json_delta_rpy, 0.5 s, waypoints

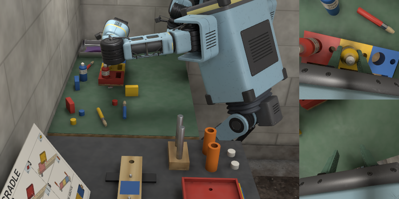R 293 143 141, 21 15 -97, 57 -82 0, 54. L 505 341 62, 23 21 -95, 68 -73 0, 36. Base. Camera -846 1510 898, 58 -64 -50, -73 -68 3

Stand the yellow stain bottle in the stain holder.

{"right": {"rotation": {"roll": -0.6, "pitch": 0.0, "yaw": 0.1}}, "left": {"position": {"x": 0.2, "y": 0.1, "z": -3.8}, "rotation": {"roll": 0.1, "pitch": 0.0, "yaw": -0.1}, "grip": 0.28}, "base": {"forward": 0.0, "left": 0.1, "turn_left": 0.0}}
